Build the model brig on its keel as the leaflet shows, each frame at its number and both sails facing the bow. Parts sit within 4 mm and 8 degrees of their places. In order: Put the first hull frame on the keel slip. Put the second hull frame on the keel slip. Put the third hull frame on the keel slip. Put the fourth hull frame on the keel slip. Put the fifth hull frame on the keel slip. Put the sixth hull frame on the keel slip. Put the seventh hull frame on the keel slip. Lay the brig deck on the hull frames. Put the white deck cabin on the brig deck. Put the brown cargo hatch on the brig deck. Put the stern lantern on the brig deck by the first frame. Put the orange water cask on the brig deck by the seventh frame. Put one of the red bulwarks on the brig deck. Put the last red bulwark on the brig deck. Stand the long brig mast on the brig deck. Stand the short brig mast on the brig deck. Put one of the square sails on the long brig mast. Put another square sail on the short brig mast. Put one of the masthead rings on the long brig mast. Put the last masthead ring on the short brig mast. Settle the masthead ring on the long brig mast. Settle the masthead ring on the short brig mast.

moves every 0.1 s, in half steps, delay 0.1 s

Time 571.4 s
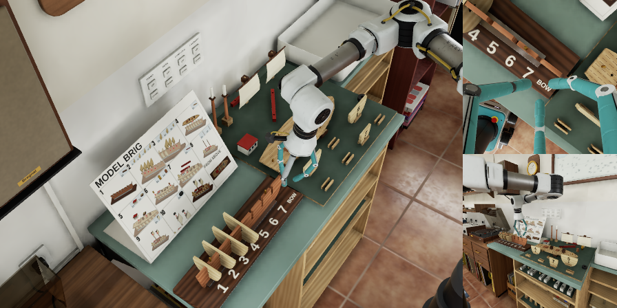C550 R526791468484599503547505588029t500479700i518511699m482510700e606705521

R586512609496486498500
R586514611496486498500
R584514611496486496500
R584514611496486496500
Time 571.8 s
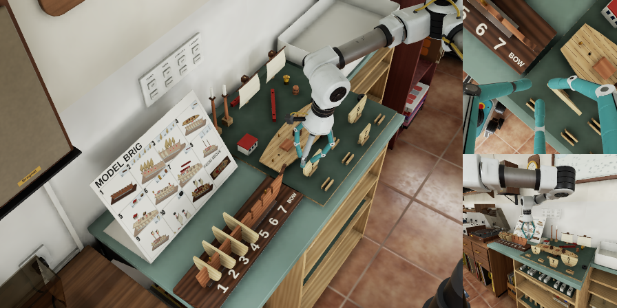C550 R540794486485599500539506592029t500479700i518511699m482510700e629705526

R584516611498486496500
R584514611498486498500
R584514611498486498500
R584512611496486498500
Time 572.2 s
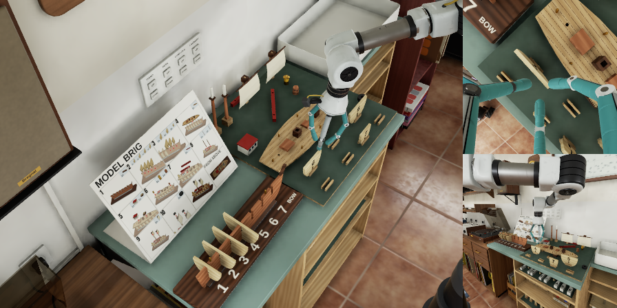C550 R555797507487599496531508595029t500479700i518511699m482510700e652704525

R584512611496486498500
R584512611498486498500
R584510611498486498500
R586510611498488496500
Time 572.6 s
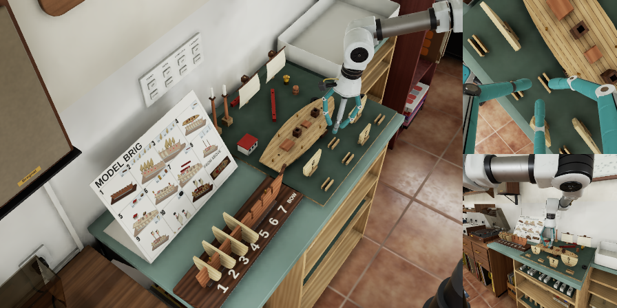C550 R569799525488599493524509597029t500479700i518511699m482510700e664702523

R584508611498488496500
R586508609498490496500
R582506605500490498500
R579506596500492498500
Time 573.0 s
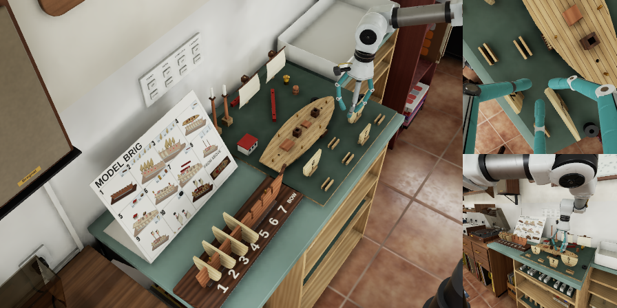C550 R583801544491599491518511598029t500479700i518511699m482510700e670701521

R566504581500492498500
R552502563
R530500537
hold
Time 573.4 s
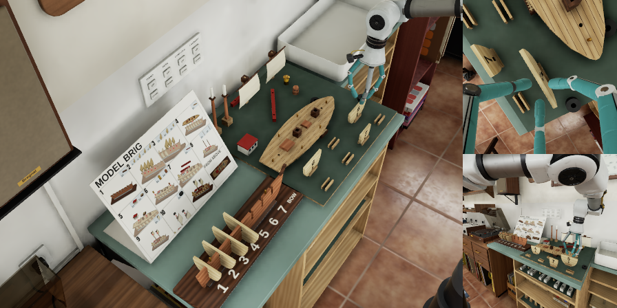C550 R592802556492599490514511598029t500479700i518511699m482510700e672700520

R506496503
hold
hold
hold
hold
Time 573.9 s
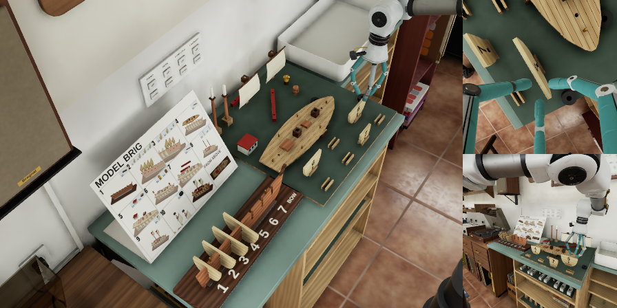C550 R594802559492599491514510599029t500479700i518511699m482510700e672700520

hold
R498496496
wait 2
R499504494
R499514494500498500500
R501526492
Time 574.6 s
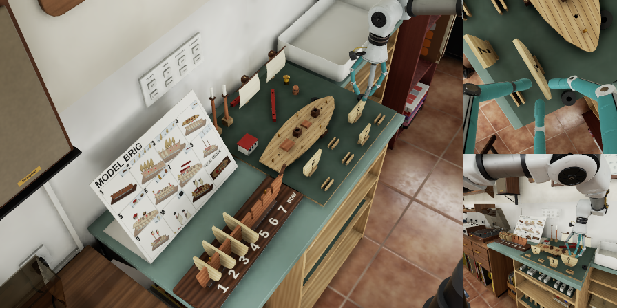C550 R594803559492599491514510599029t500479700i518511699m482510700e671700520

R501532494
R502530496
R502524496
hold
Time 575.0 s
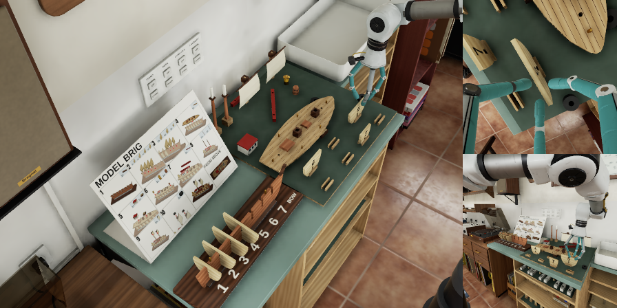C550 R594808558493599490513511599029t500479700i518511699m482510700e670701521

hold
R500498498
Rt500504500i498499500m503498500
Rt500506500i496497500m505497500
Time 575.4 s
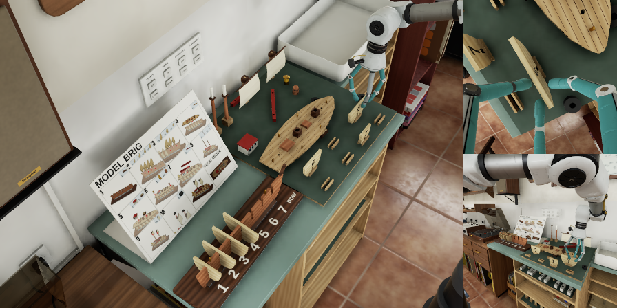C550 R594809558493599490513510599029t500480700i518511699m482510700e670701521

Rt500506500
Rt500506500i496497500m505497500
Rt500506500i496498500m505497500
Rt500506500i496498500m505497500
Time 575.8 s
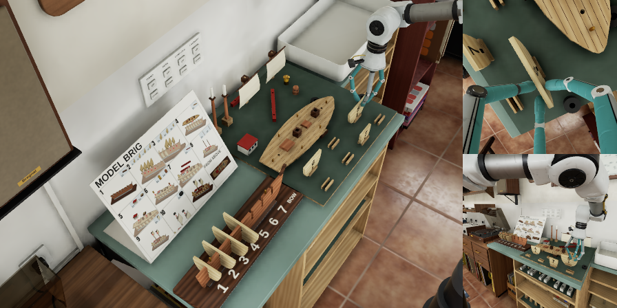C550 R594809558493599490513510599014t500488700i513507699m488507700e669701521

Rt500506500i496498500m505497500
Rt500500499i500500499m505497500
Rt500499499i500500499m505497499
Rt500505498i495497498m503499498
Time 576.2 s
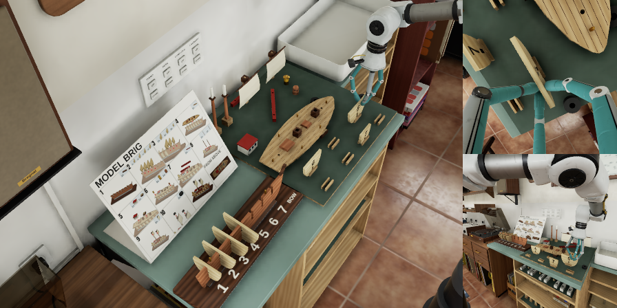C550 R594809558493599490513510599008t500491699i513508700m494502700e669701521

Rt500511497i488493496m509496495
Rt500515495i482489493m515492493
Rt500514495i480488492m517491492
R500492496
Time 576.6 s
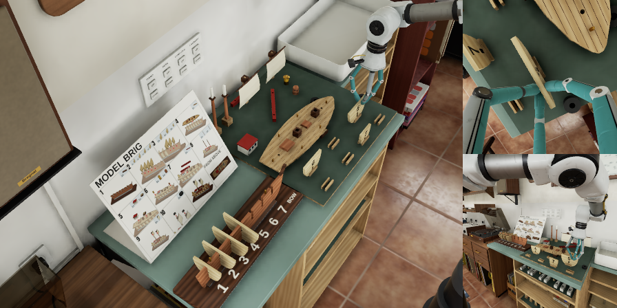C550 R594809558493599490513510599003t500495699i511507699m495502699e669701521

R500486496
R500478496i482488493
R502472496
R502470496
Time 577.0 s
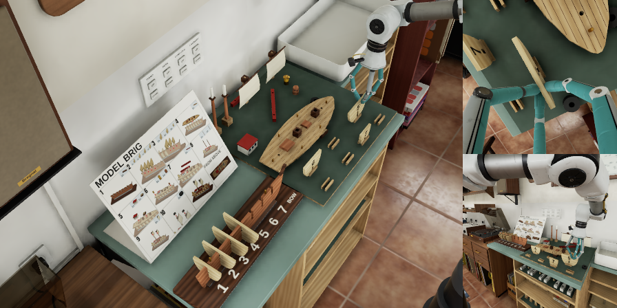C550 R594808558492599490513510599003t500495699i511507699m496502698e670701521

R502470496
R500476498m516491493
hold
hold
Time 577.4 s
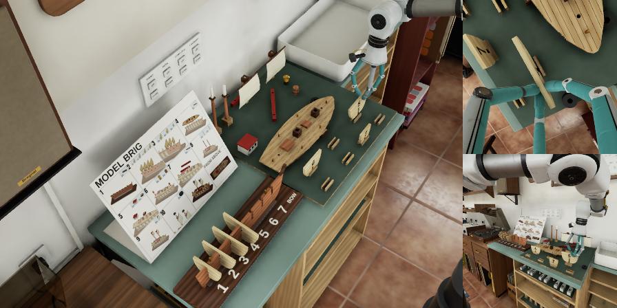C550 R594804558492599491513510599003t500495699i511507700m496502699e671700520

hold
hold
R486488477500506500500
R468480455500510502500
R445470426500518502500
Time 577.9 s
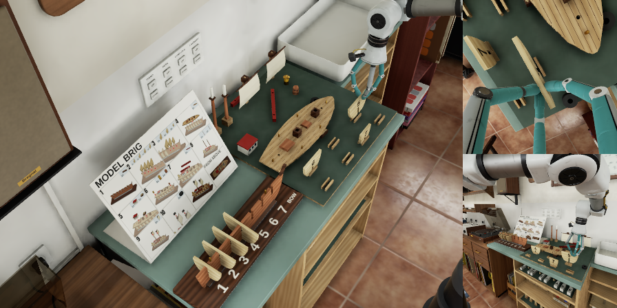C550 R593803557492599490514511598003t500495699i511507700m496502699e671700520

R429462409500524502500
R420458394500532502500
R415456387500536502500
R415456383500540502500
